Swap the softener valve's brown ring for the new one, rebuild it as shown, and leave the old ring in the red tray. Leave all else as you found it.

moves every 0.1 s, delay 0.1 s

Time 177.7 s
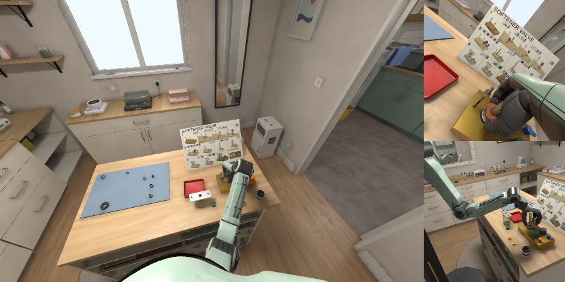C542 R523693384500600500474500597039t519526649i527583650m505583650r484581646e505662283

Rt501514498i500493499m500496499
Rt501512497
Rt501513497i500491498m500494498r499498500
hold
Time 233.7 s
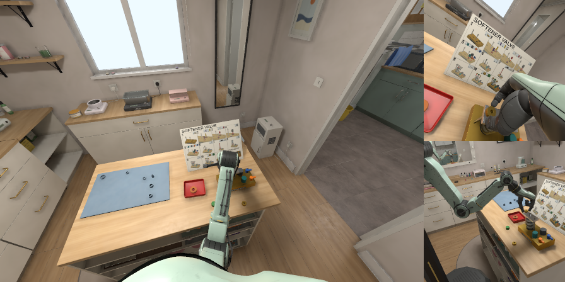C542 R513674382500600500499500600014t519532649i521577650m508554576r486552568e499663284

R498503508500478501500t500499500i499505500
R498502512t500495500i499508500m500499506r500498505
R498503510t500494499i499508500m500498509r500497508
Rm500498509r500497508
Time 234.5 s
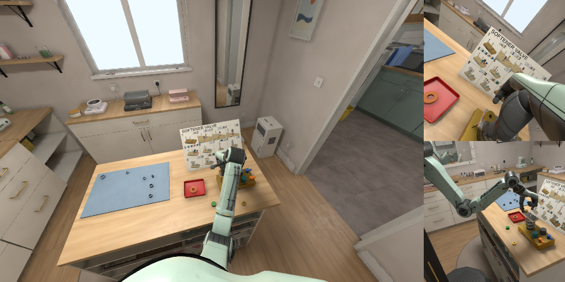C542 R512674385500600500474500597032t520519648i520588650m508552588r486548579e502660289

Rt500506500r500500501
Rt500506500
R498502503t500507500
R491502505
R484502509t500508499
R485503518
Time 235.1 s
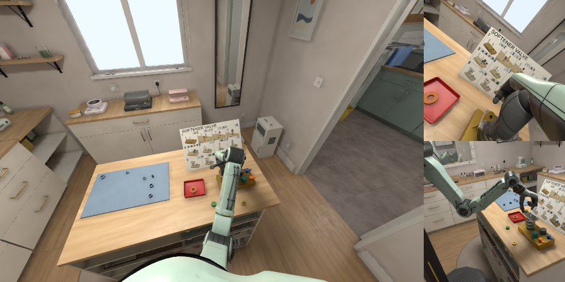C542 R511674385500600500474500597032t518519649i520588650m508552589r486548580e502660289

R492503526t502512499
R505503526t498515498
R516503519t496510498
R521502505500499500500t497502500
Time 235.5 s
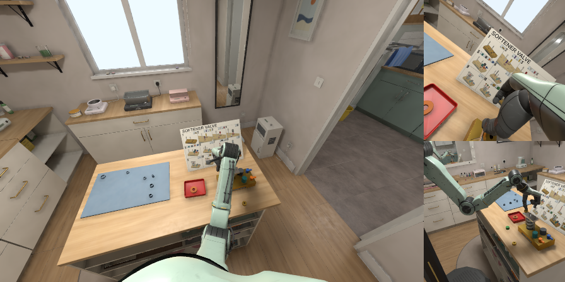C542 R508674393500600500474500597024t522528648i520588650m508552589r486548580e502657294

R519501491t499495501
R509502481t500493501
R500502479
R490503483t502493501
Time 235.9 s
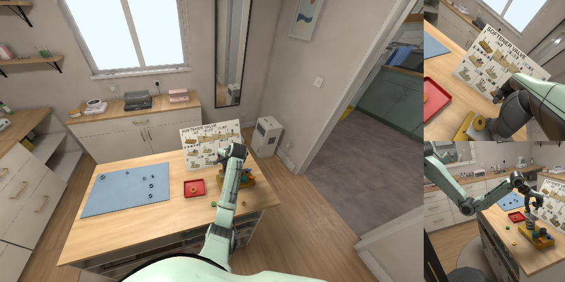C542 R515674390500600500474500596022t517529648i520588650m508552589r486548580e504658293

R481503491t505494501
R477502504
R480502516t506501500
R490502525t505506500
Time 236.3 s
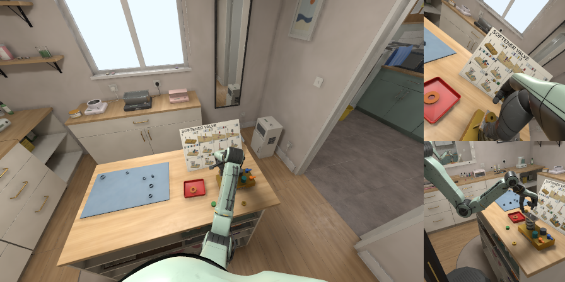C541 R509674386500600500473500596034t518517649i520588650m508552589r486548580e501660289

R502502527t502509500
R514502520t497511499
R521502509t492508499
R521502495t490503499
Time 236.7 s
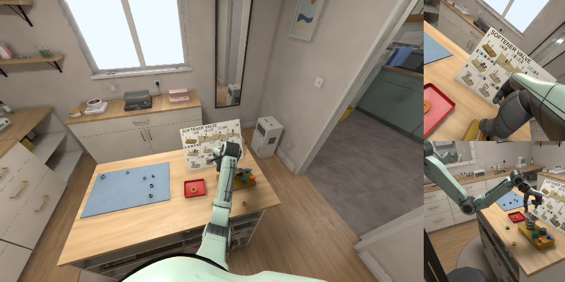C542 R509674394500600499474501597027t528524649i520588650m508552589r486548580e503657295

R515502484t492498500
R503503479t496495501
R492503480t499493501
R482502490t501494501
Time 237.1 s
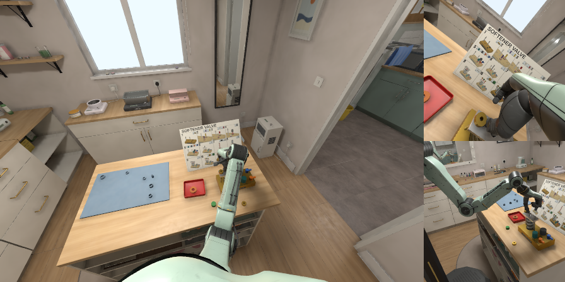C542 R515674388500600500474500596022t516529648i520588650m508552589r486548580e504659291

R477502501t504495501
R481502514t507500501
R487502524t508505500
R499502527t505511499
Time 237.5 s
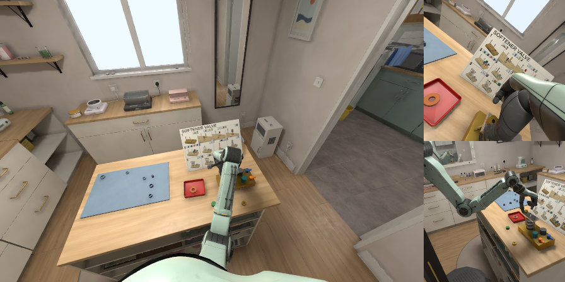C541 R508674387500600500473500596038t516513649i520588650m508552589r486548580e501660290

R511503524t499515499
R520502513t494512499
R523501499t490506499
R517502486t493500500
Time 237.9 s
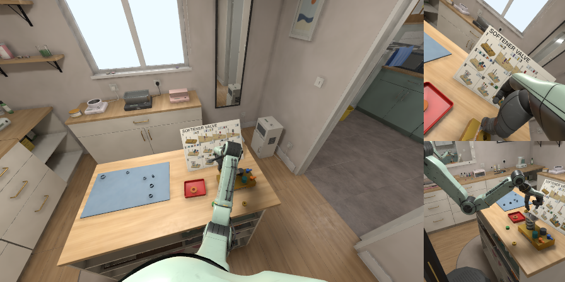C542 R511674394500600499474501597023t525529648i520588650m508552589r486548580e503657295

R506502479t496497500
R493502481t499494501
R483503488t501493501
R479503500t505495501
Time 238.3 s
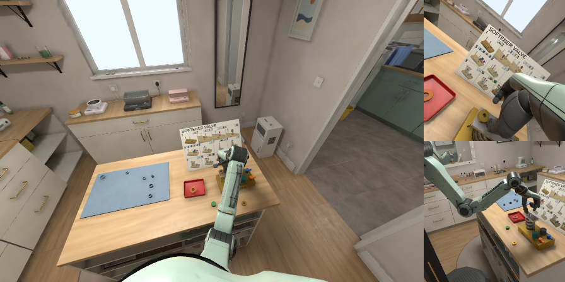C542 R514674387500600500474500596023t514528648i520588650m508552589r486548580e503660290

R479502512t507499501
R486502522t508504500
R496502528t507510500
R509502525t501514499
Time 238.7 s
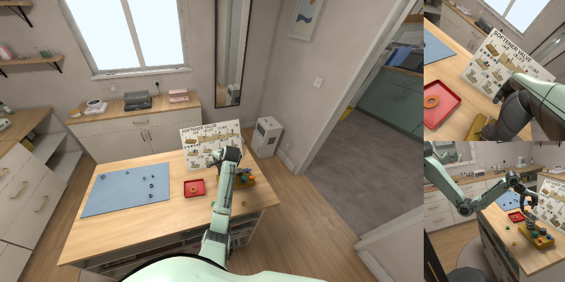C541 R507675389500600500473500596039t522513649i520588650m508552589r486548580e501659292

R519501517t495513499
R522501502t491507499
R519501488t492500499
R508502480t494496500
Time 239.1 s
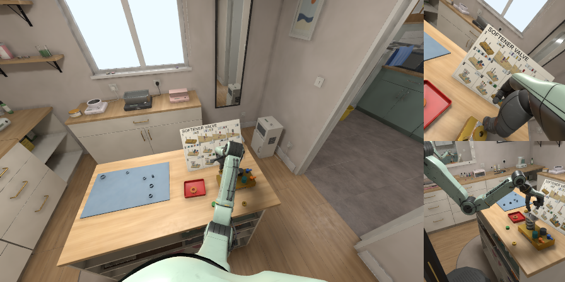C542 R513675393500600500474500597020t523531648i520588650m508552589r486548580e503657295

R496502479t497492501
R485503487t500492501
R479503497t504493501
R479502510t506497501
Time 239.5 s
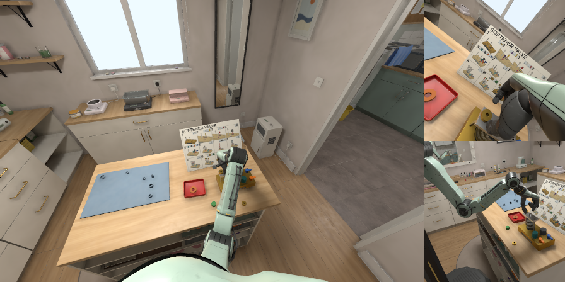C542 R513675385500600500474500596027t513524648i520588650m508552589r486548580e503660289

R483502521t507502501
R494502527t506508500
R506502527t502514500
R517501518t496515499
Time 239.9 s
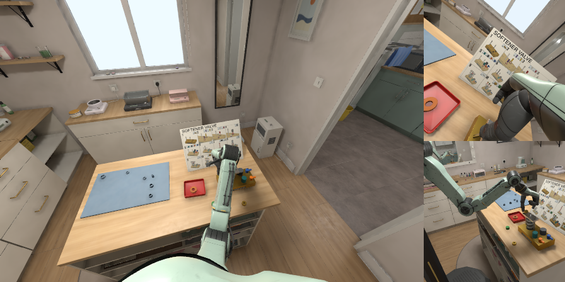C541 R507675391500600499473501596038t525513649i520588650m508552589r486548580e501659293

R524501505t492510499
R520501491t491503499
R511502481t494498500
R498502480t497494501
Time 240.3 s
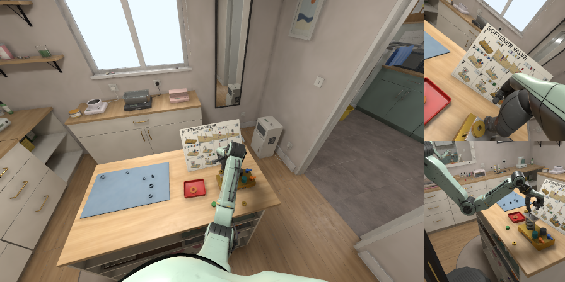C542 R514675392500600500474500596019t520532648i520588650m508552589r486548580e504657294

R489503483t500492501
R489502491t503493501
Rt506496501
Rt505498501
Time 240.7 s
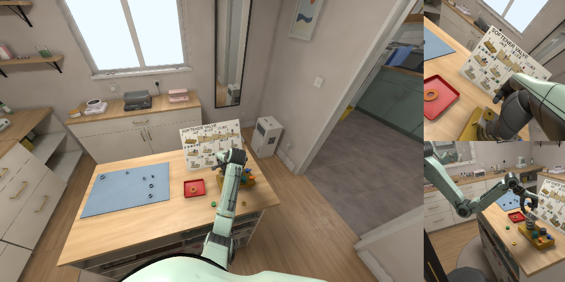C542 R513675384500600500473500596027t515524648i520588650m508552589r486548580e503661288

hold
Rt503501500
hold
hold
